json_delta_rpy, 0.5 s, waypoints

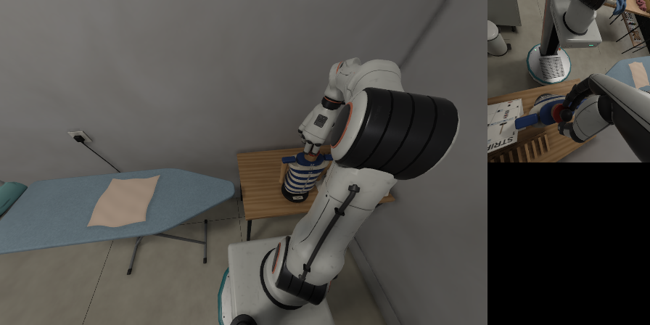R 503 -247 413, 32 -31 -90, -58 68 -44, 39, tips 22 36 177, 34 96 177, 8 97 178, -14 59 86, -30 56 78. Base. Camera 18 146 921, 64 -8 -76, -13 -99 0

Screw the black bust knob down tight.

{"arm": {"position": {"x": 0.7, "y": -2.1, "z": 0.7}, "rotation": {"roll": -0.2, "pitch": 0.1, "yaw": 27.1}, "thumb": {"thumb_x": -0.6, "thumb_y": 0.1, "thumb_z": 0.0}, "index": {"index_x": 0.0, "index_y": 0.8, "index_z": 0.4}, "middle": {"middle_x": 0.0, "middle_y": 0.2, "middle_z": 0.0}, "ring": {"ring_x": 0.1, "ring_y": -1.7, "ring_z": 7.6}, "little": {"little_x": 0.7, "little_y": -0.1, "little_z": 5.0}}, "base": {"forward": 0.0, "left": 0.1, "turn_left": 0.0}}
